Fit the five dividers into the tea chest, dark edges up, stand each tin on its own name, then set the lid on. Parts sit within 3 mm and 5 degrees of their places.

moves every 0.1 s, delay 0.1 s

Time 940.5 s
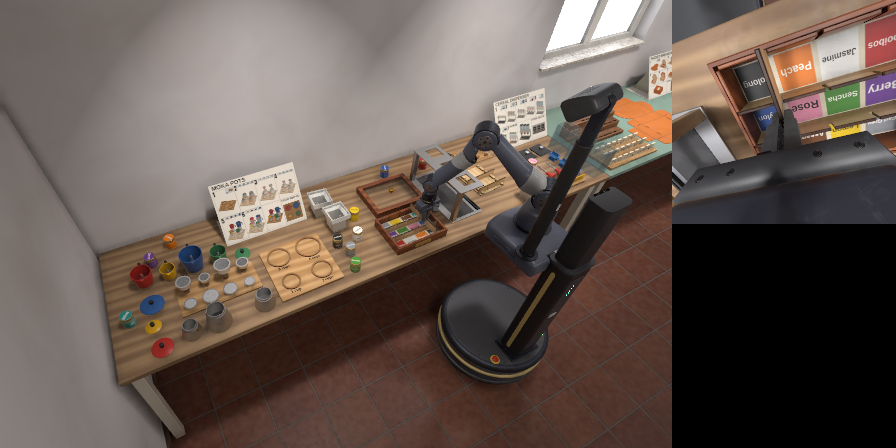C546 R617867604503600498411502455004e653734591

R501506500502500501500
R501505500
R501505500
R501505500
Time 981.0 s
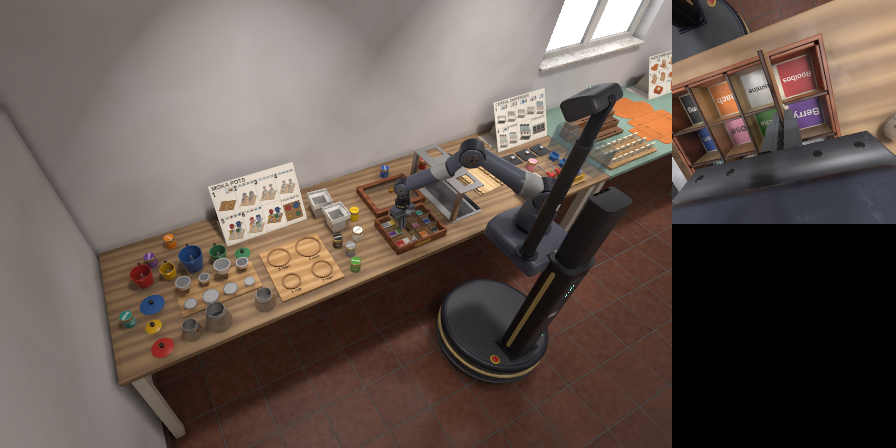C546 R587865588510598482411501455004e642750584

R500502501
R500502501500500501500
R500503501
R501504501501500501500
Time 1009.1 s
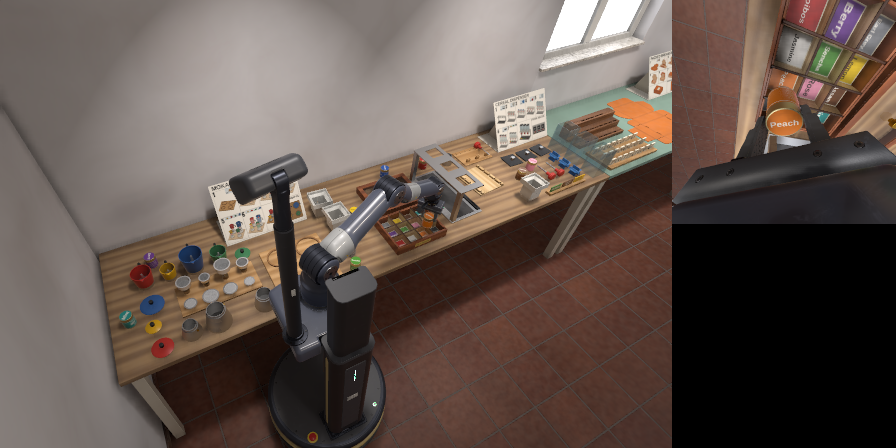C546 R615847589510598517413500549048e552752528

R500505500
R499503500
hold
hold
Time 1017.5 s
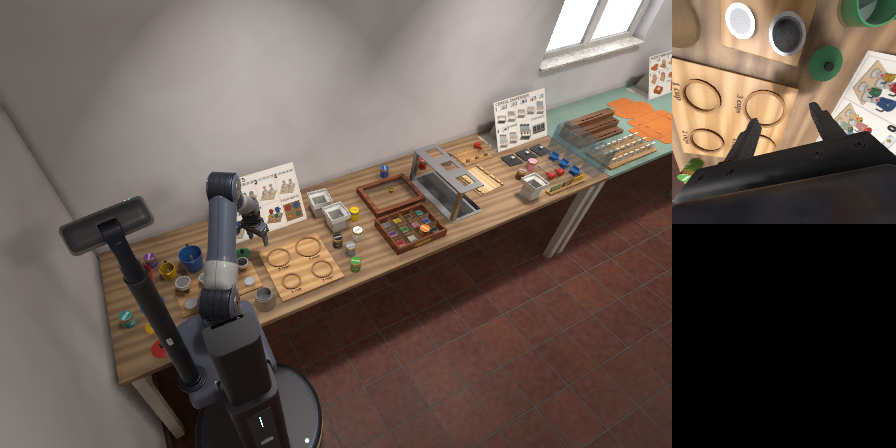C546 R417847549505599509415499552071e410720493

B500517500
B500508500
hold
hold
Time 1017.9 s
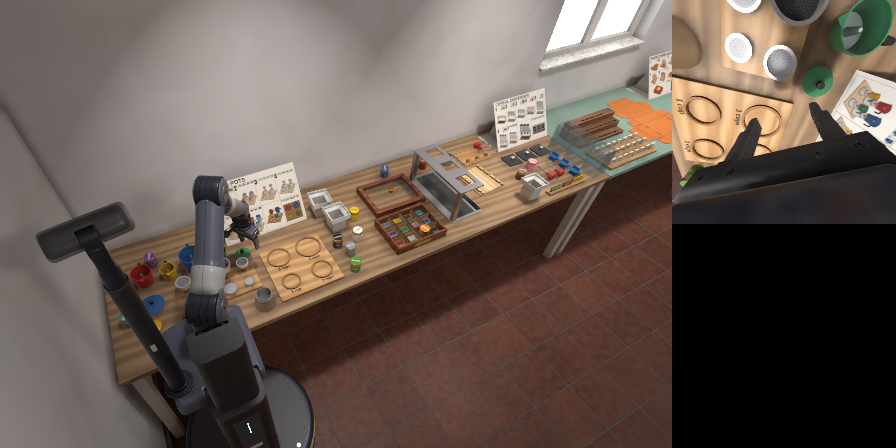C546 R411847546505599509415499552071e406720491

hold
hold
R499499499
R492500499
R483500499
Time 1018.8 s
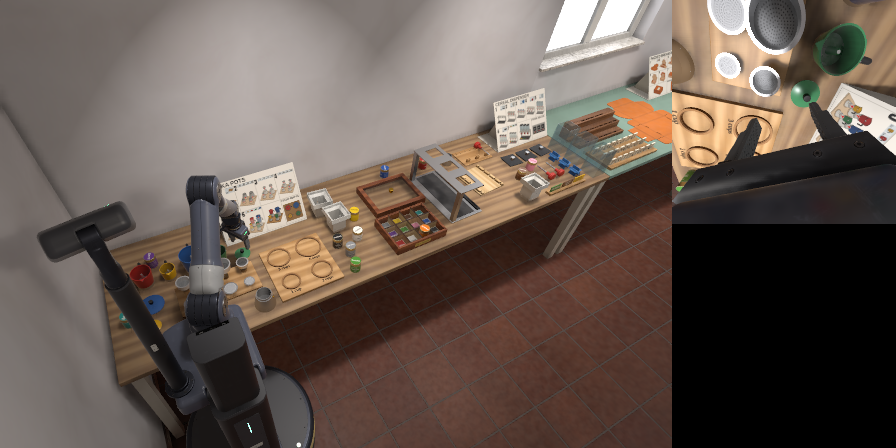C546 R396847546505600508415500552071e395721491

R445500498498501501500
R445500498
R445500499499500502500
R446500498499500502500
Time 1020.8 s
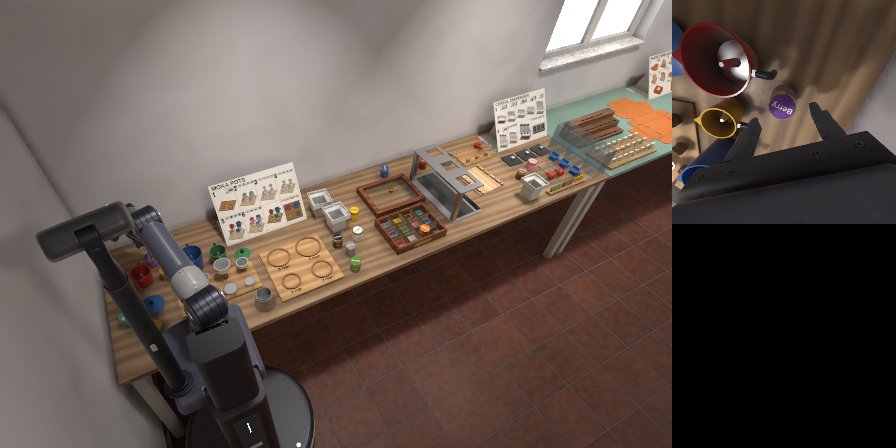C546 R294859545500600500416500554071e343757492

hold
hold
R501500500
R502506500
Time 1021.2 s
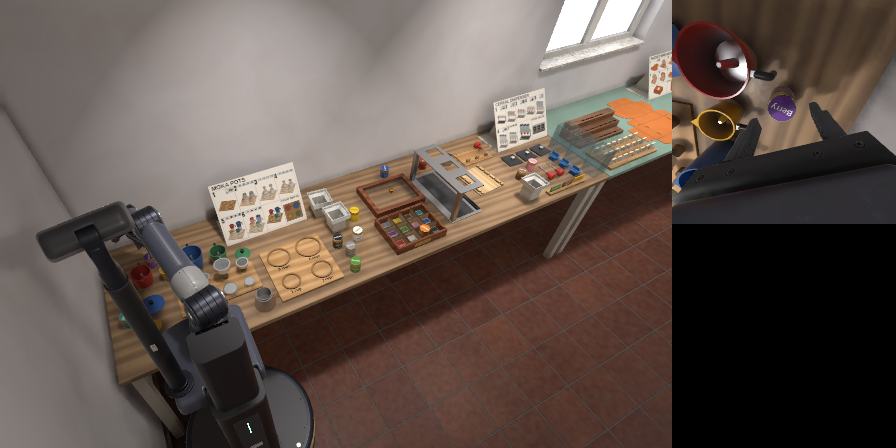C546 R294859545500600500416500554071e344757492

R502513499
R502519499
R502521499
R502518499
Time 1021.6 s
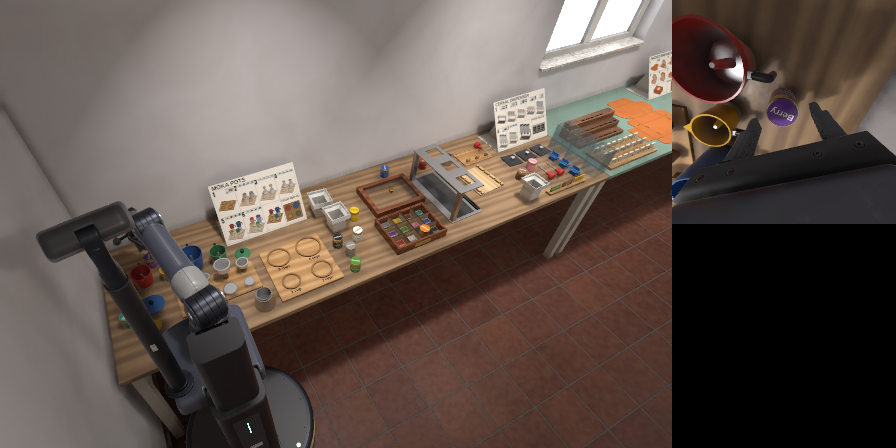C546 R295866545500600500416500554071e343762493

R501512500
hold
R501501500
hold
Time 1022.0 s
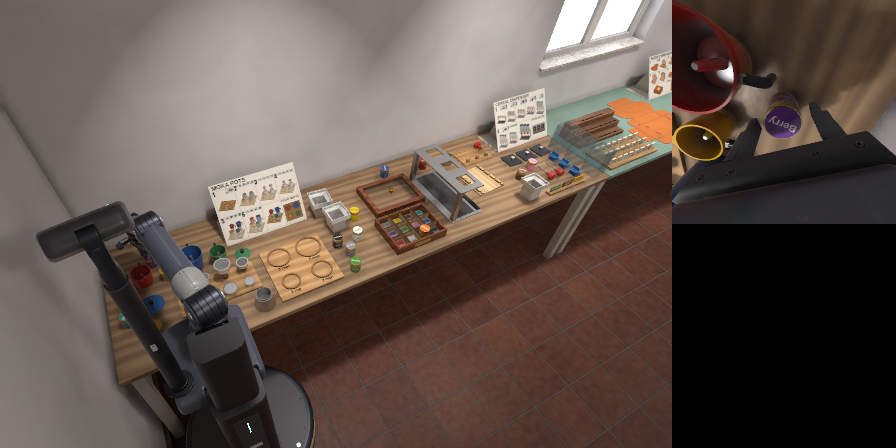C546 R295871545500600500416500554071e342765494

hold
R501499499500500500460
R501499499500500500460
R501499499500500500460
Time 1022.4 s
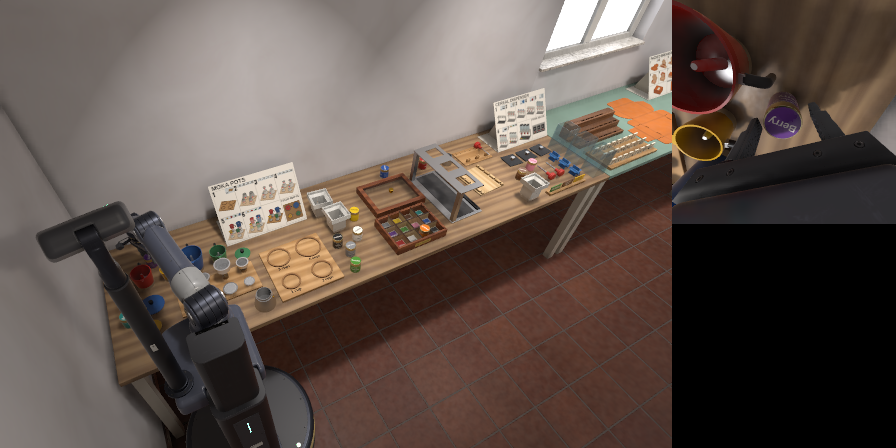C546 R295871545500600500416500554060e342765494

R501499500500500500460
R501499500500500500460
R501499500500500501490
R502498499500500501490
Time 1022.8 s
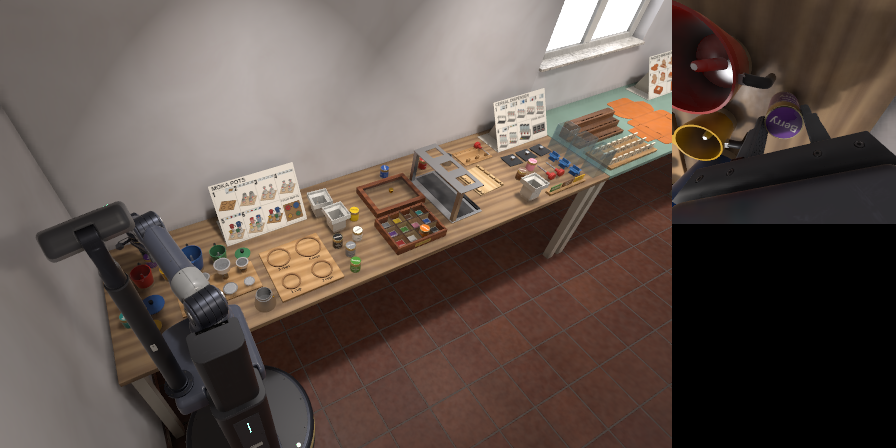C546 R295871545500600500416500554048e342765494

R501491499500500500490
R501482500
R501468500
R502457500
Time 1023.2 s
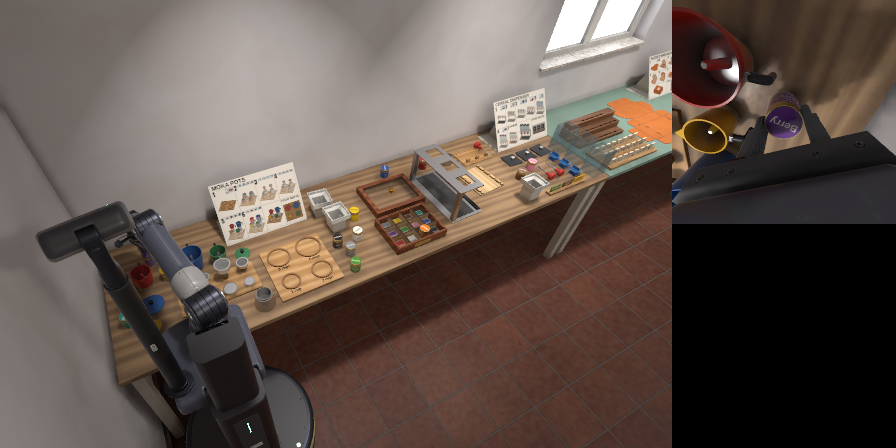C546 R295863545500600500416500554048e343759492

R507451500
R515450500
R527455501500499500500
R538464502500498500500
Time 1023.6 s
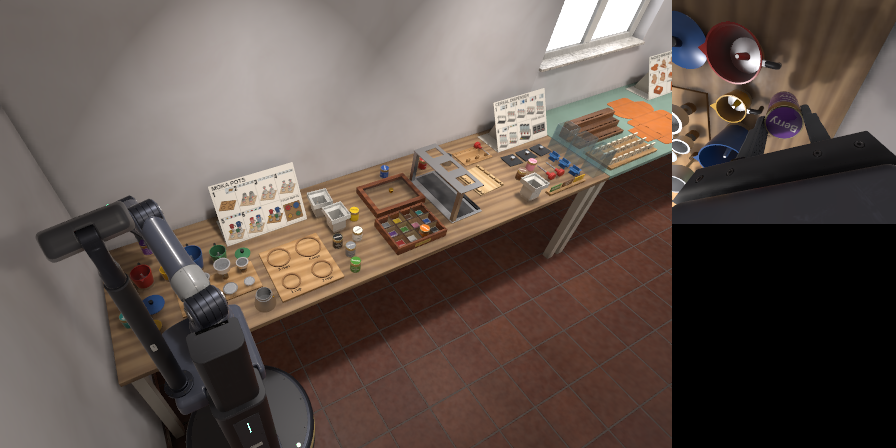C546 R301843546499600500416499554048e350743489

R547476502500498500500
R553485502500498499500
R553493502500498499500
R554497503500498500500
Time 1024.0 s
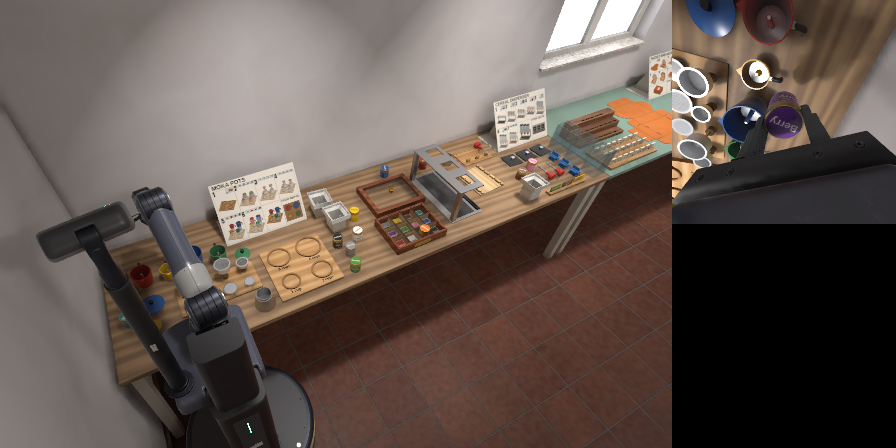C546 R320836546500600500414499551048e359732488

R554499502499498500500
R554499502
R555499502500498499500
R556499502
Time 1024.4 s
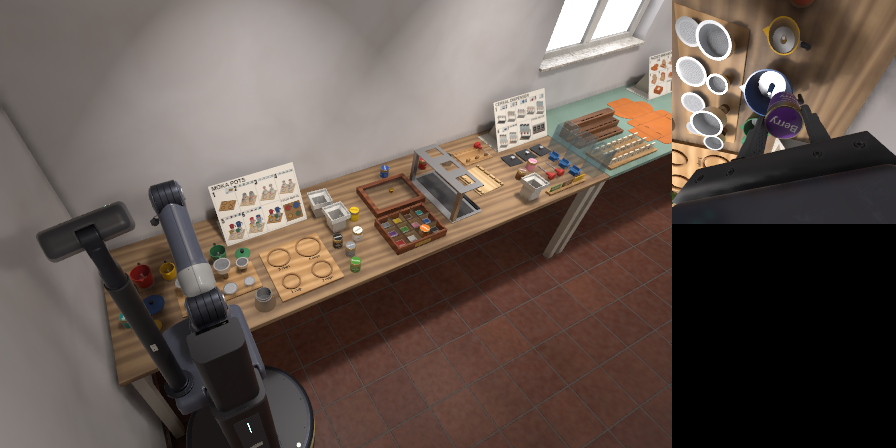C546 R347836547499600500413500548048e374723488

R554499502500498500500
R554499502500498500500
R555499502500498499500
R554499502500498499500
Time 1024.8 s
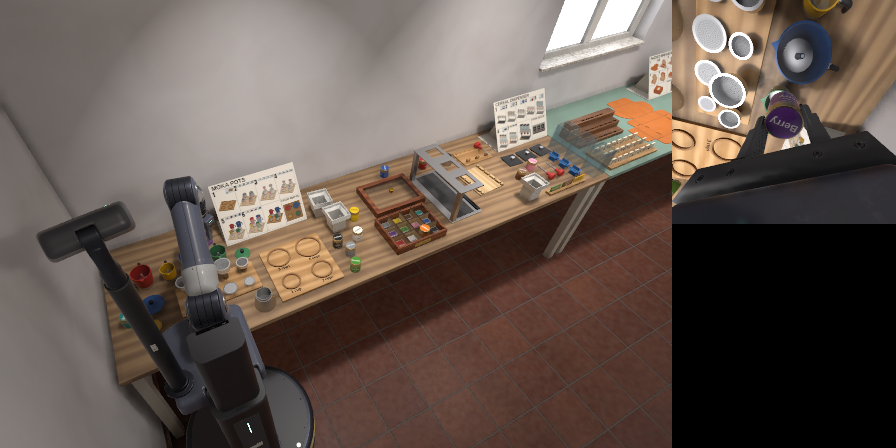C546 R370836548499600500411500546048e386720488

R554499502
R552499502500499500500
R546499502
R538499501500499499500
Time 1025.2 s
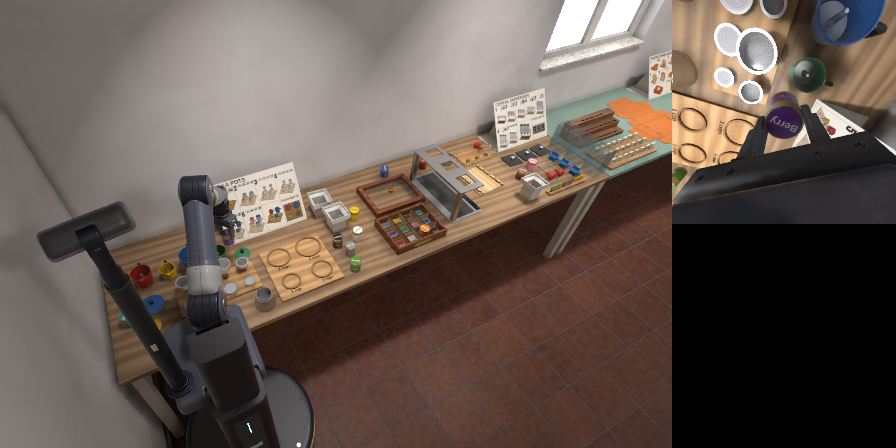C546 R390836549499600500410499544048e395718489

R526499501
R517499500
R509500500
hold
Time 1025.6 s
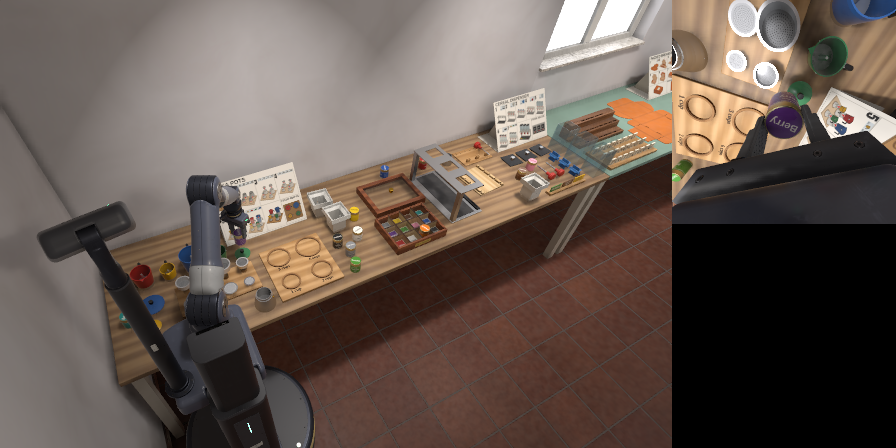C546 R401836549500600499410500544048e401718489

hold
hold
R500499499 B500498500
B500491500
B500480501
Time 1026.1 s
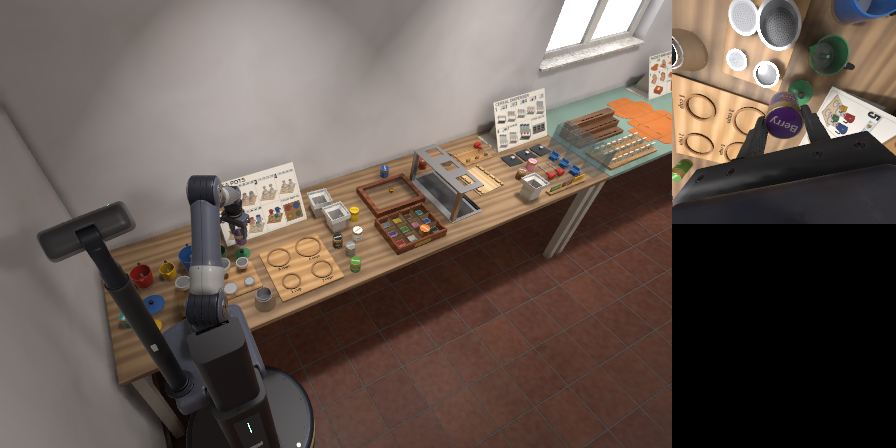C546 R401836550500600500410500544048e402718489

B500468501
B500458501
B500450501
B500443501
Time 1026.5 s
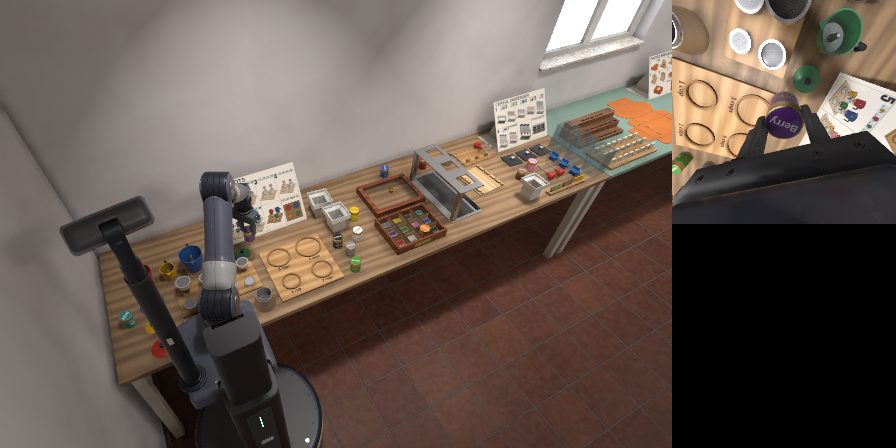C546 R412836555500600500410500543048e413718495

B500438501
B500435502
B500436502
B500437502
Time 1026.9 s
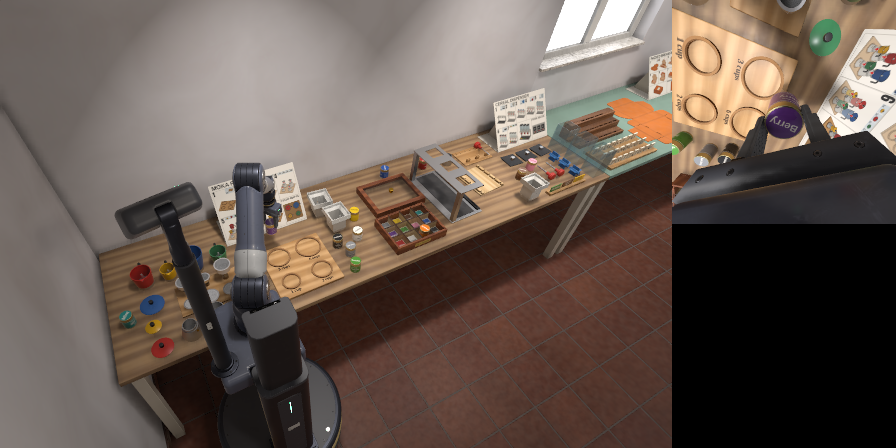C546 R436836567500600500410500543048e437718507

B500441501
B500447501
B500453501
B500462501
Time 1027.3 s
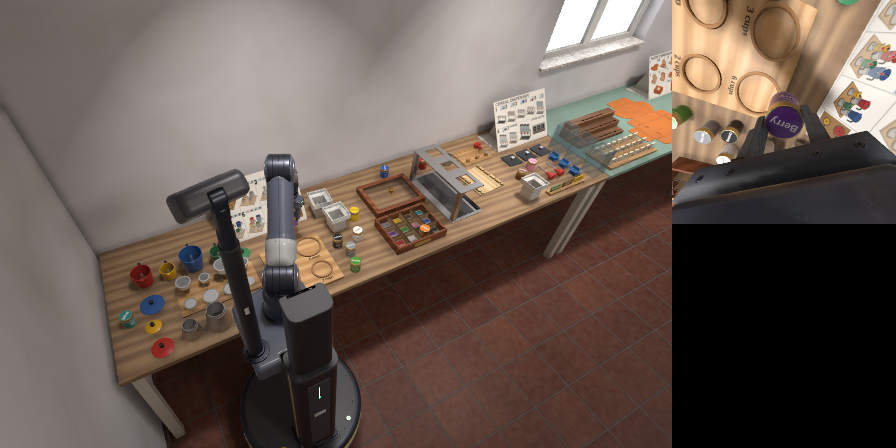C546 R458836579500600499410500543048e459718518

B500473501
B500485500
hold
hold
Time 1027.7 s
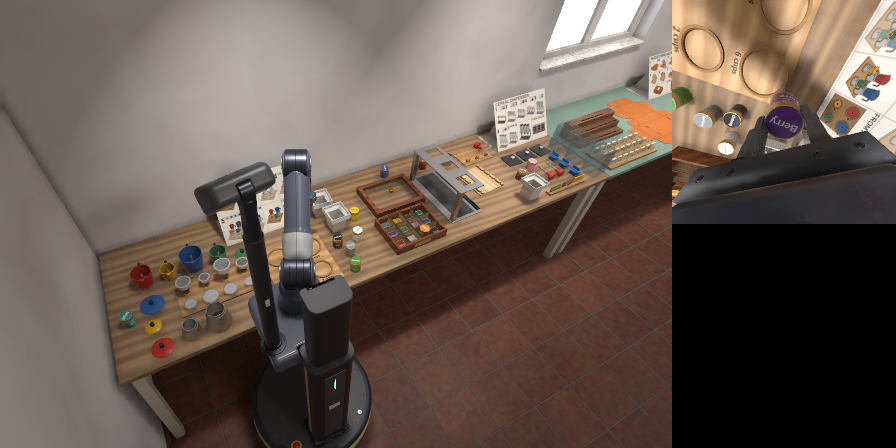C546 R469836585500600499410500543048e470718524

hold
hold
hold
R503493498
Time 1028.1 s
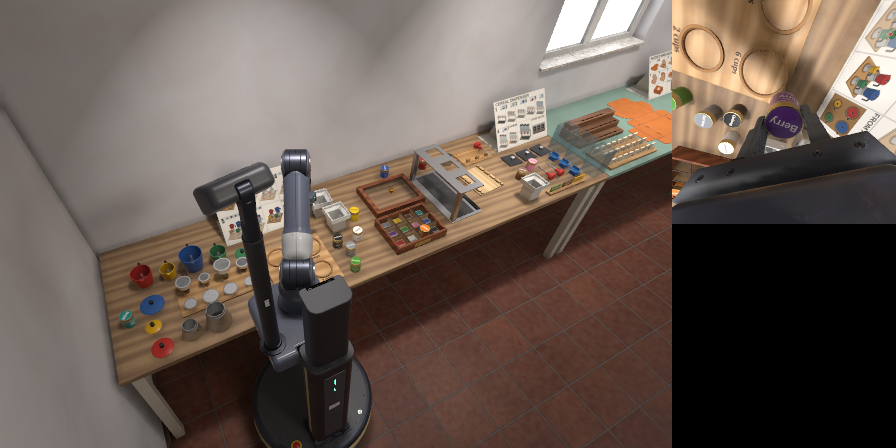C546 R469836584500600500410500543048e470718524

R509486497
R524485494
R539490491500499500500
R550496489500498500500
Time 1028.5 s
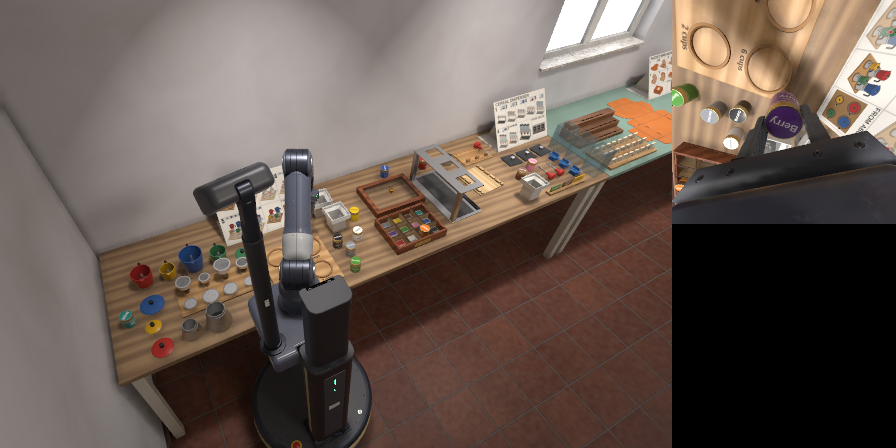C546 R476831583500600500409500542048e475715520

R553502488
R554506488500498499500
R554508489500498499500
R555509492500498499500
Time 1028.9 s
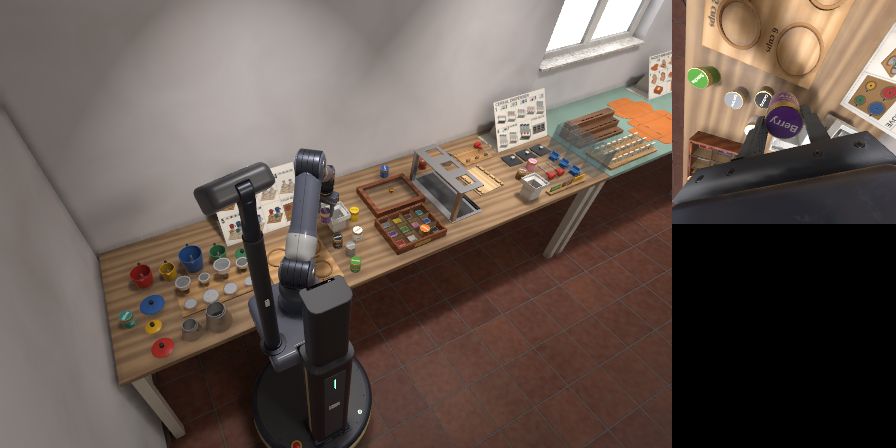C546 R499832578500600500408500540048e487716518

R555510495500498500500
R554509499500498500500
R555509501500498499500
R554509505500498499500
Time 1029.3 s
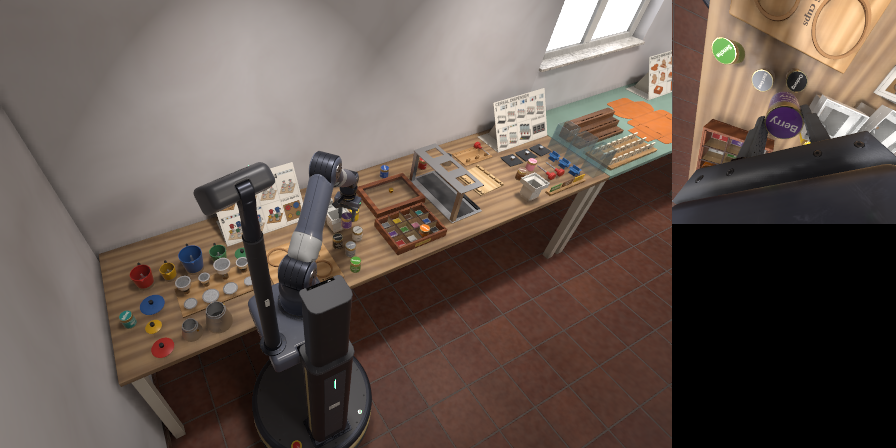C546 R520836576499600500407499537048e497719520

R554510508500498499500
R553510511500498499500
R552509514500498499500
R552509517500498500500
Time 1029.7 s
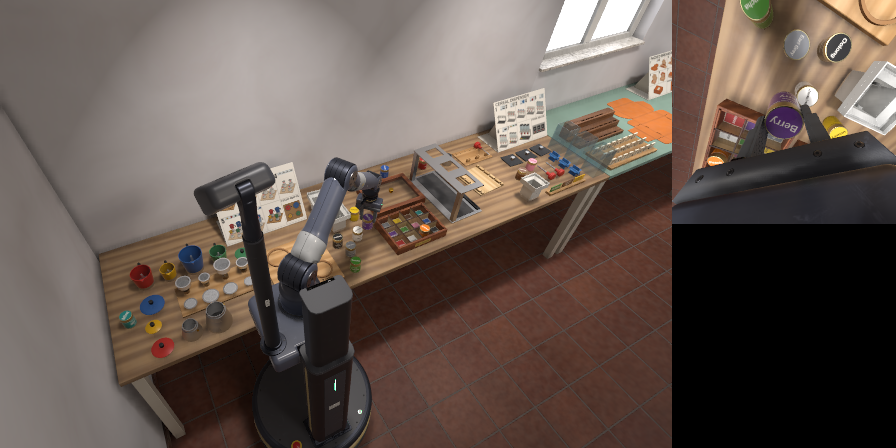C546 R544841579500600499406500534048e510730523

R550509517
R546508515501499499500
R539507513
R528507510500499499500
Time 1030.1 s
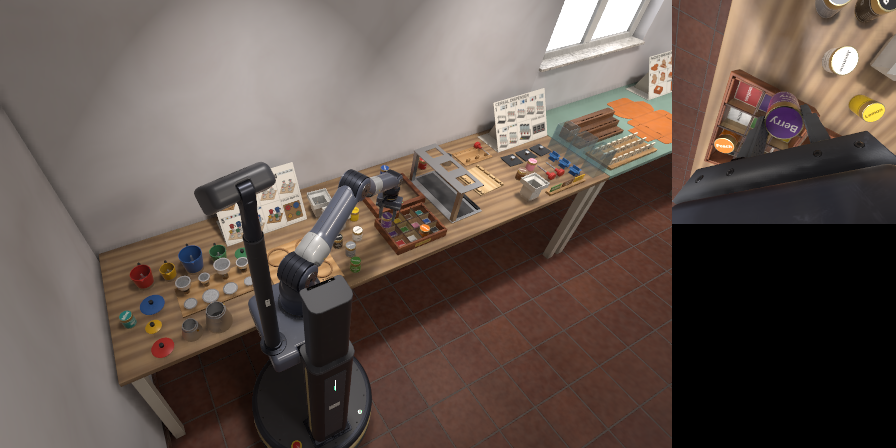C546 R567845586499600499405499532048e522746527

R517507506
R508506502
R502506500
R499505500
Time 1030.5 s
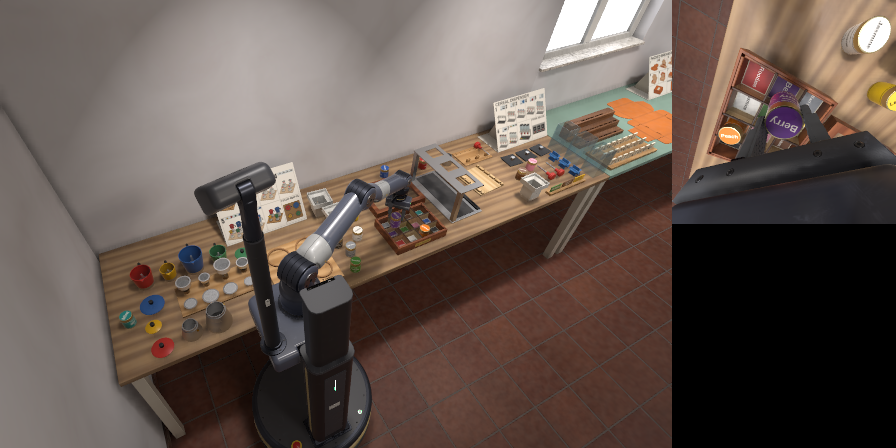C546 R576849589500600499405500531048e527758529

R499502500
hold
R499499499
hold
hold
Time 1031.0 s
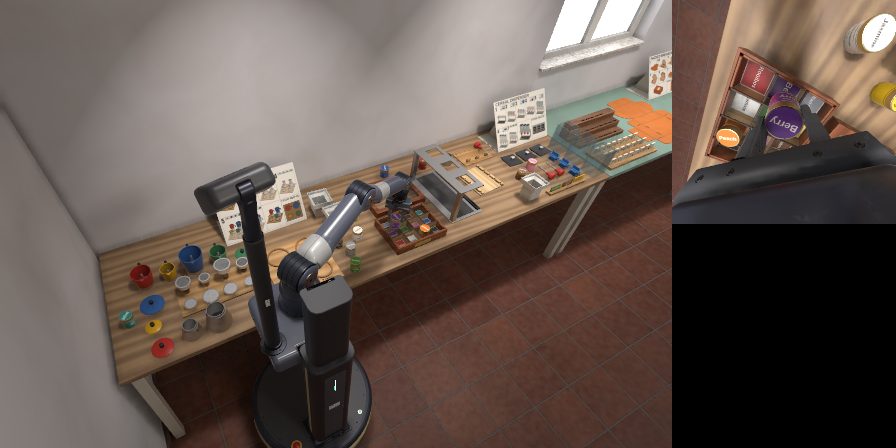C546 R576850590500600499405500531048e527759530

hold
R499506499
R499515498
R500523498
R500527498501500500500
R499528499
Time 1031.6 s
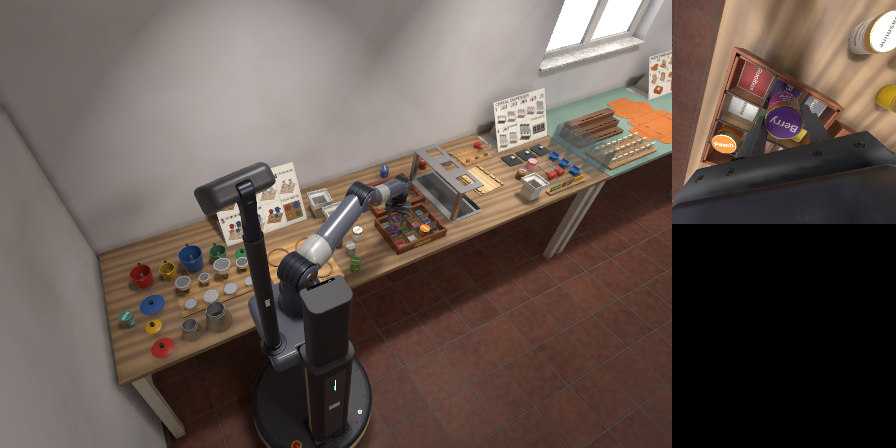C546 R576858589500600499405500531048e528764531

R499524499
R499517499
R499511499
hold
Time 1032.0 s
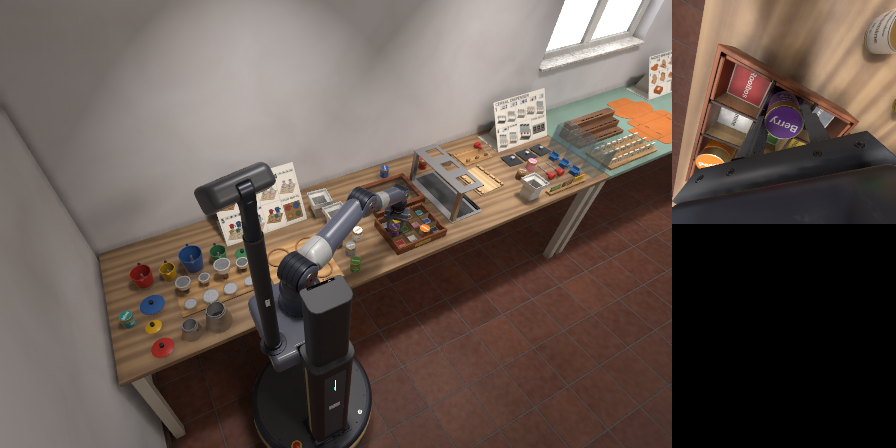C546 R576867589500600500405500531048e529769531

hold
hold
R500500499500500500523
hold
R499499500
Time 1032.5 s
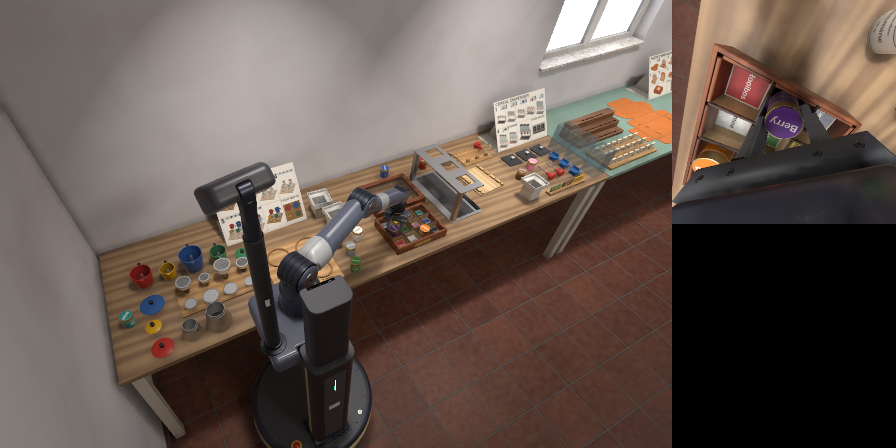C546 R576869589500600500405500531056e529770531

R499498500500500500500
hold
hold
R499497499
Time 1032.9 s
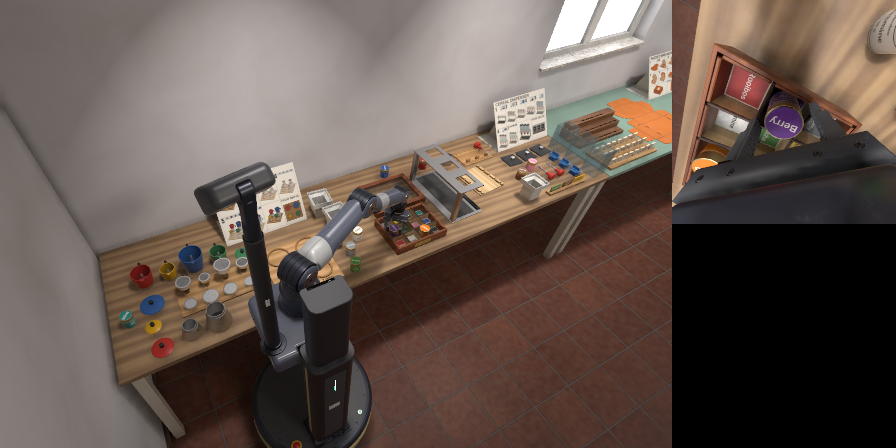C546 R576869589499600500405500531071e529770531

R499494499
R500489500
R500483499
R499482499
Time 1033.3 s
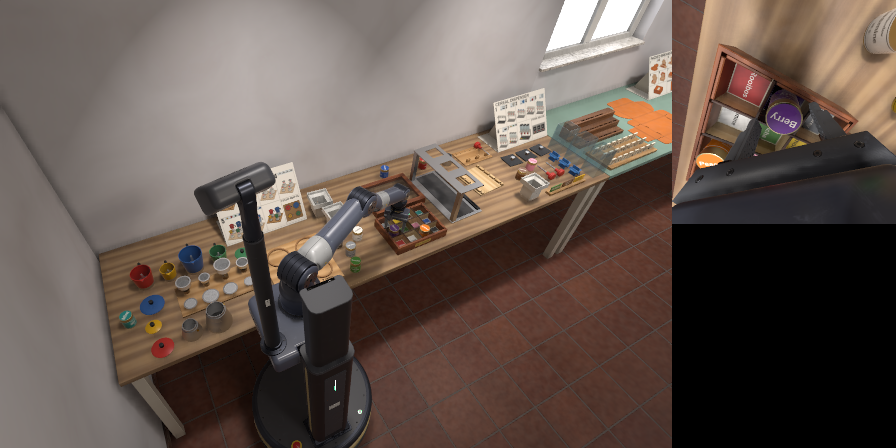C546 R576865589500600500405500531071e529768531

R499483499
R499489499
hold
hold
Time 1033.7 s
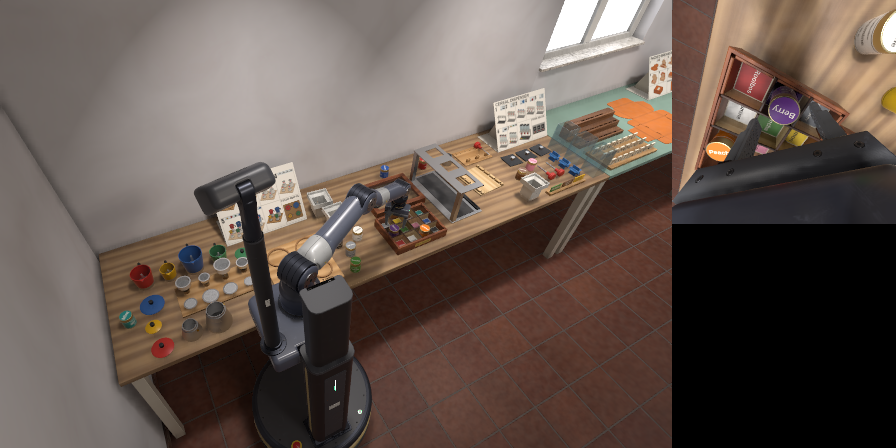C546 R576860589500600500405500531071e528764530

hold
R497491499
R493481497
R481474491500499500500
R467473485500497500500
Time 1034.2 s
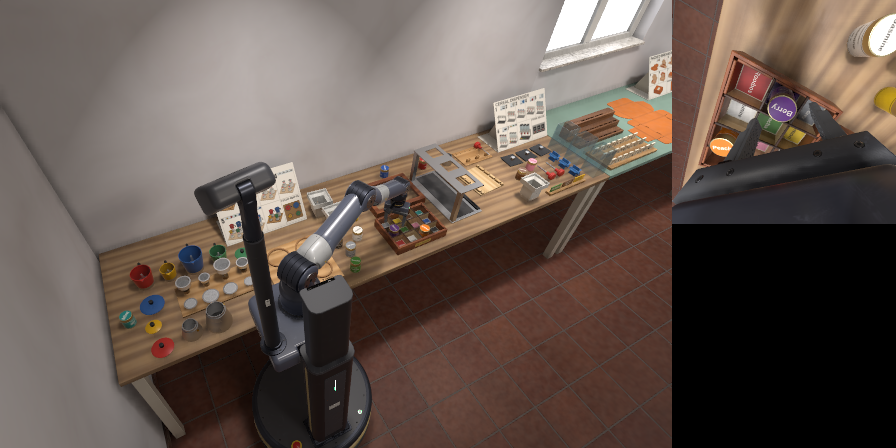C546 R572853587500600500405500530071e525755529

R453479479501496500500
R445488475501494500500
R441494474500492500500
R440497473500490500500
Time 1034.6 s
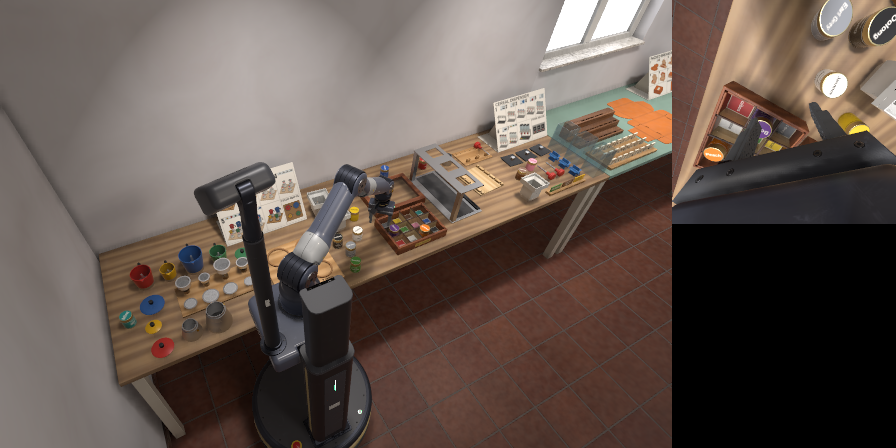C546 R553847579500600501403500523071e517737525

R440499473501489500500
R439500473501488501500
R438500472501487501500
R440500473501487500500
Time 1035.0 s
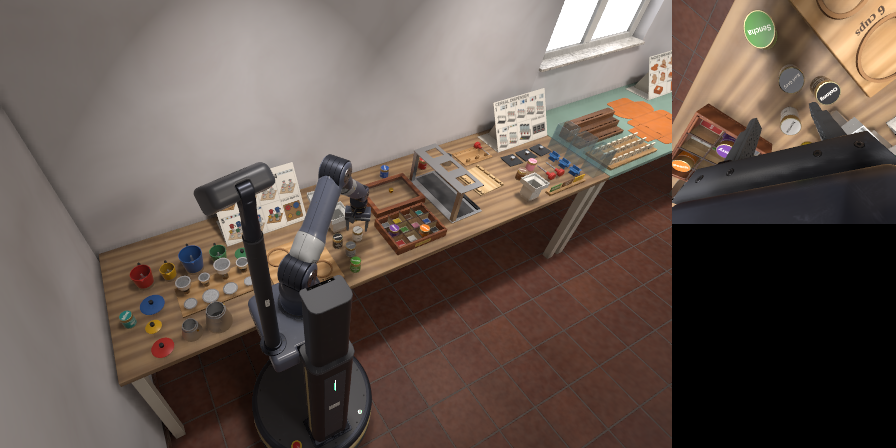C546 R523847566500600503400500504071e500720519

R439500473501487500500
R438499473501487501500
R440499473501487501500
R438500473501487501500
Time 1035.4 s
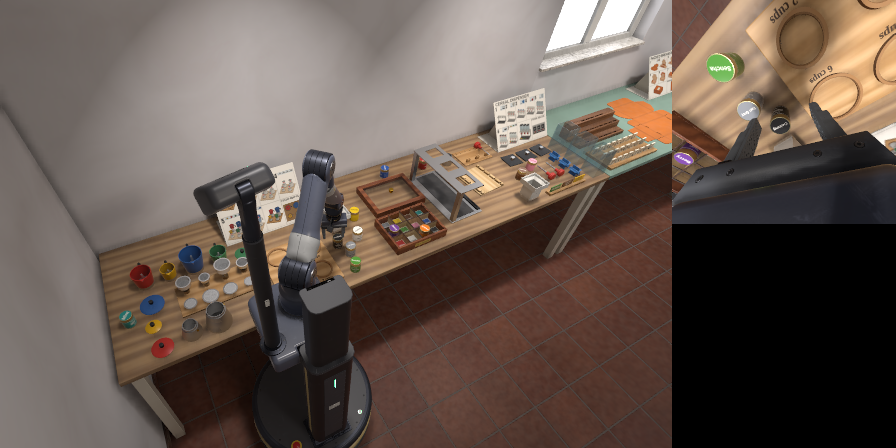C546 R495847555500600505401501483071e486713515

R440500474501487501500
R440500474501487501500
R439500474501487502500
R439500473501487502500
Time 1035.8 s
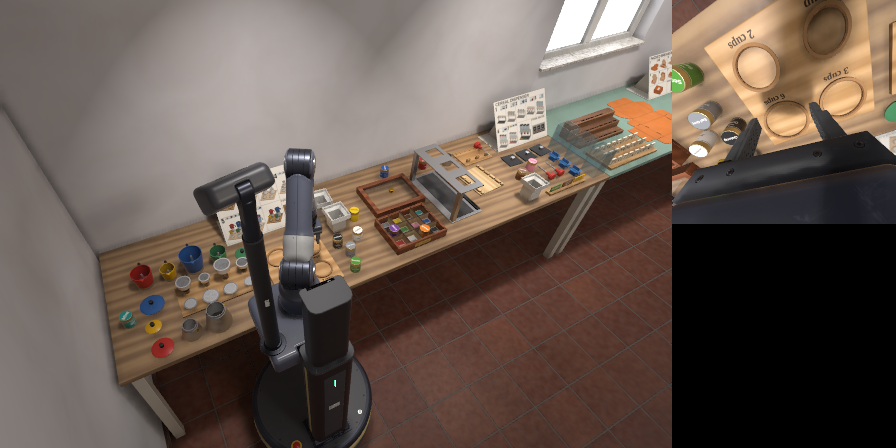C546 R469847543498600507407500464071e471709511

R439500473501487501500
R439500474501487501500
R438499474501487502500
R439499474500488502500
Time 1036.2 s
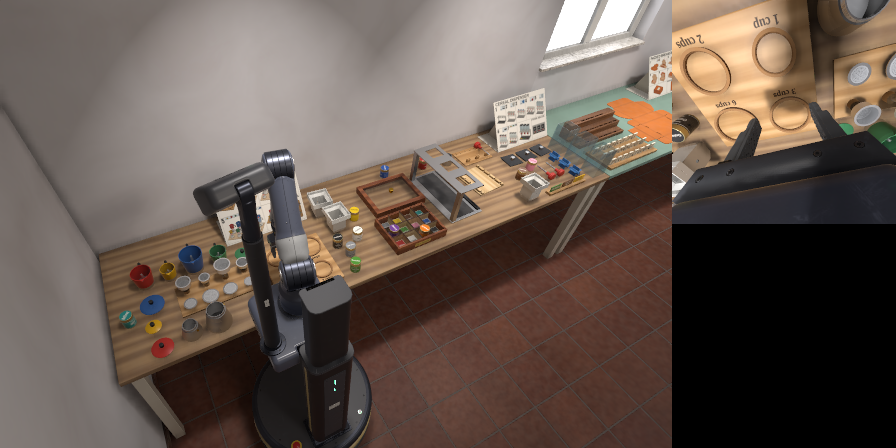C546 R445847533496600508414501448071e458707507

R439500474500487502500
R438500474501487502500
R438500473501487502500
R438500473500487502500
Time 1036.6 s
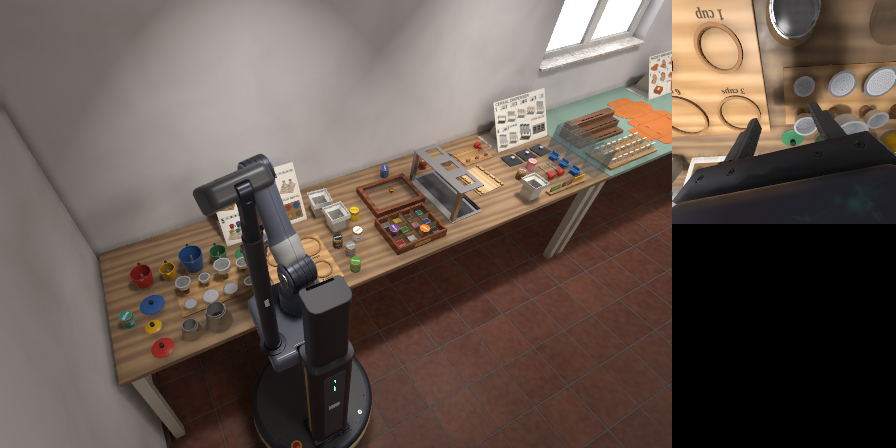C546 R419847522493599509426501433071e442708499

R438500473500487502500
R438500473500487502500
R437499473500487502500
R437499473500487502500
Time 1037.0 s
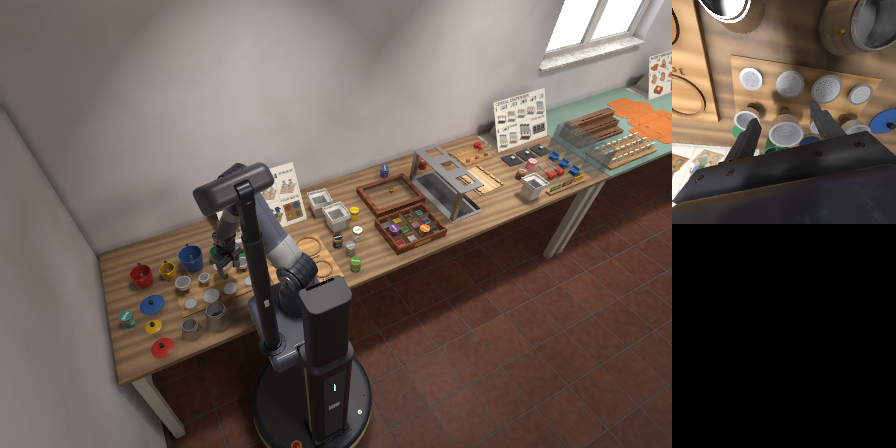C546 R392847510490599508441501419071e428710490

R437499473500487502500
R438500473500487502500
R438500473500487502500
R439499473500487502500
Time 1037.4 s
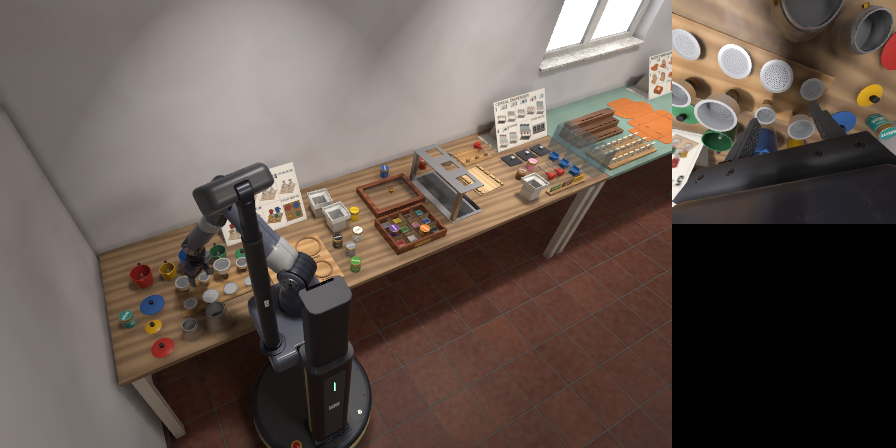C546 R361847497486599506460500408071e413718480

R438499473500487502500
R440499474500487502500
R439499473500487502500
R440499473500488502500
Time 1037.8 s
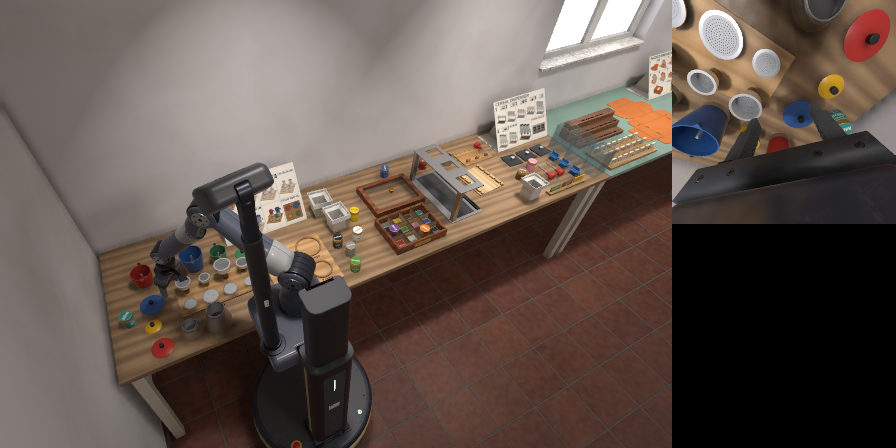C546 R334847485483599504479500402071e402728474

R440500473500490502500
R441502474500492502500
R444506475500494502500
R449510477500496501500
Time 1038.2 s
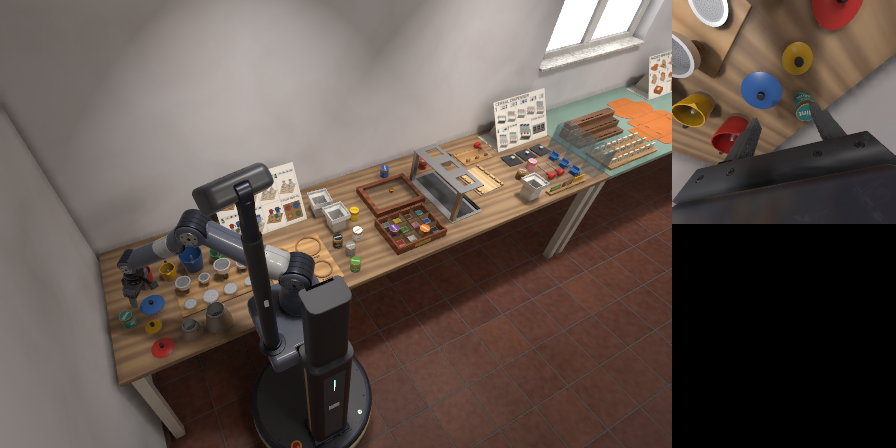C546 R308848474481598501492500400071e390745468

R461517483500498501500
R475522489500499501500
R489520496
R497514499
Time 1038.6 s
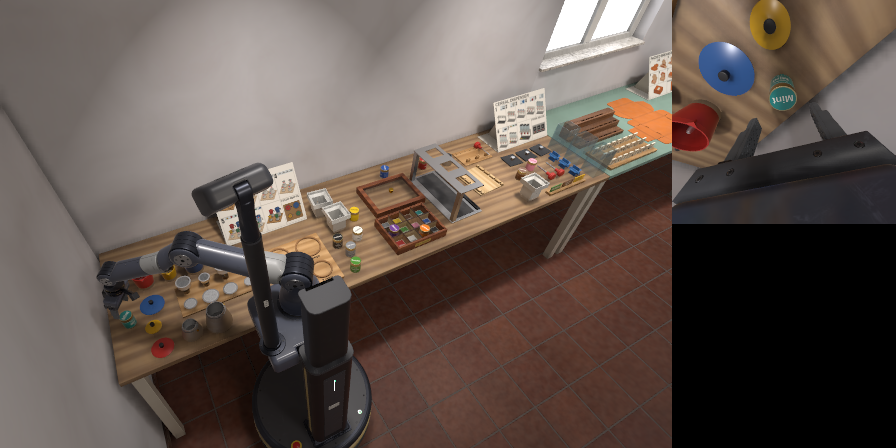C546 R295857469481598501494500400071e383763466

R500507500
R501502500
hold
hold
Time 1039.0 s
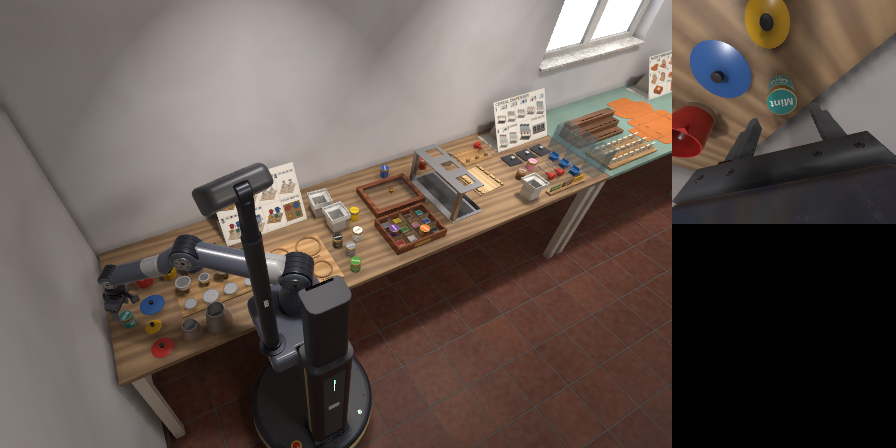C546 R295859469481598501494500400071e383764466

hold
hold
R502499500
hold
R502498500
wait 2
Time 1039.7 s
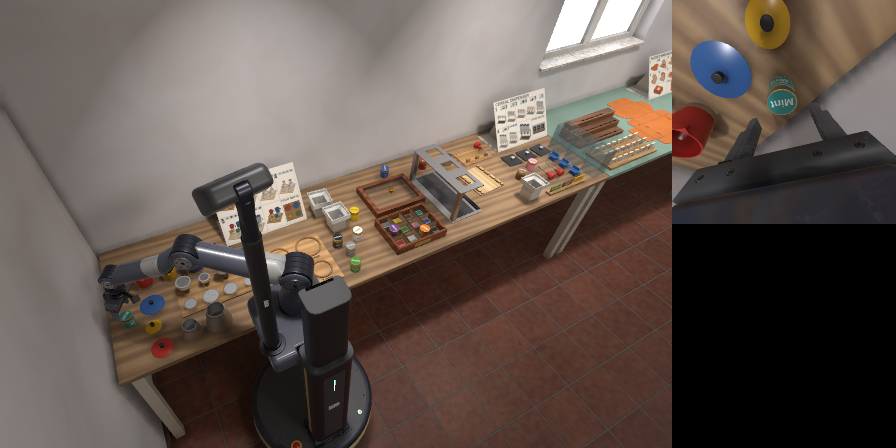C546 R295859469481598501494500400071e383763466

hold
R502504501
R502511501
R502517501
R501521501
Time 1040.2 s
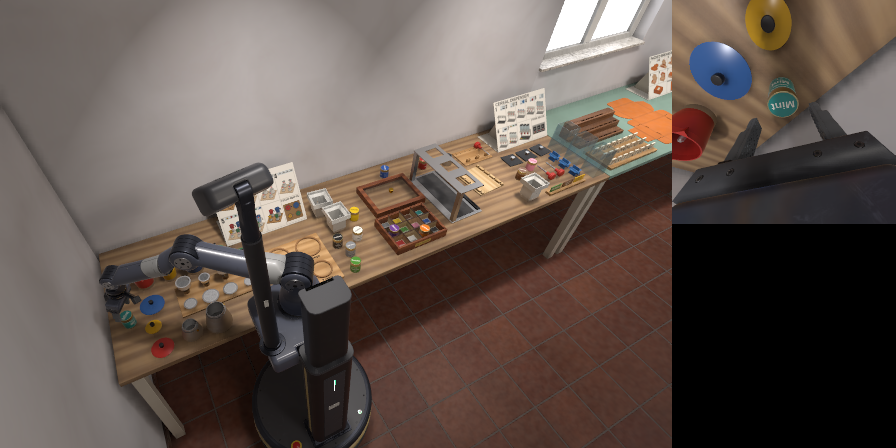C546 R296861469481598501494500400071e383765466

R501520501
R501515500
R501508500
hold
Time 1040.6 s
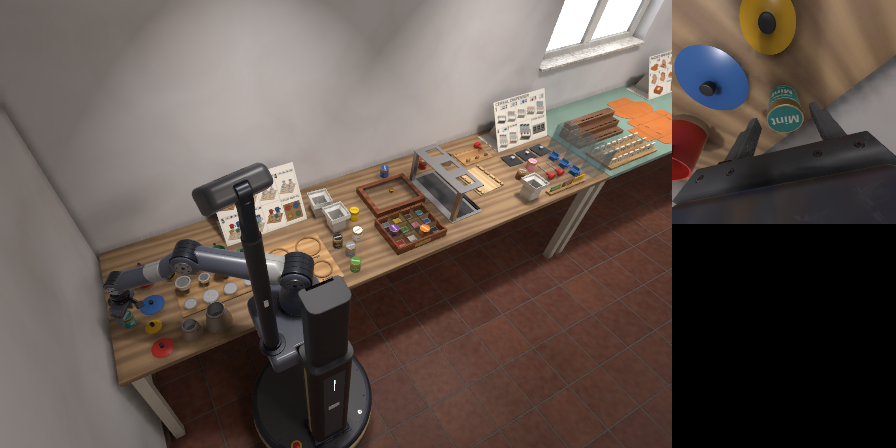C546 R296870469481598501494500400071e381771466

hold
hold
R501499500500500500460
R501499500500500500460
R501499500500500501460
